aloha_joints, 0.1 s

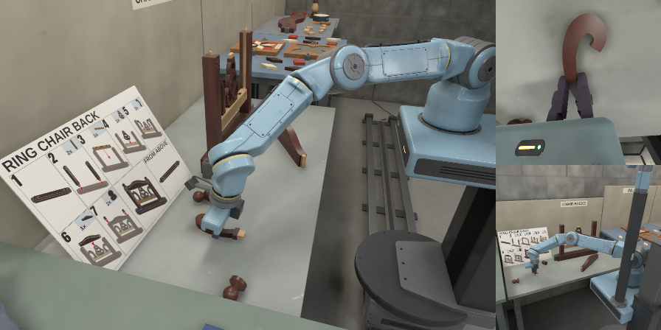R joints -34 83 25 43 -56 62 -135, 607 470 14, 17 0 -99, -4 -100 0, 13. Torso joints 515. Base. Camera 386 1045 573, 22 -82 -53, -96 -27 1
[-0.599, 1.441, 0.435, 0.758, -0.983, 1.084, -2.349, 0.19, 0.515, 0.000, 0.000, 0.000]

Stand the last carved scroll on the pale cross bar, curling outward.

[-0.591, 1.410, 0.432, 0.808, -0.985, 1.060, -2.321, 0.00, 0.515, 0.000, 0.000, 0.000]
